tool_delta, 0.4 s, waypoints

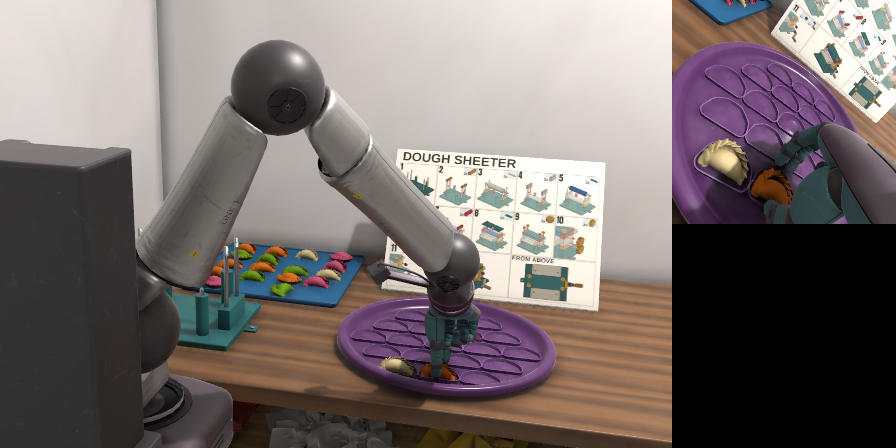R 175 523 1045, 0 100 0, 25 0 97, 39, tips 15 20 124, 23 74 125, 6 74 125, -10 41 64, -22 40 58. Base. Camera 547, 1 28 96, 100 -3 0

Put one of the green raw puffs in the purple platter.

R529521453500500492501t500499500i500500500m500500500r500500502l501499501 B500500500
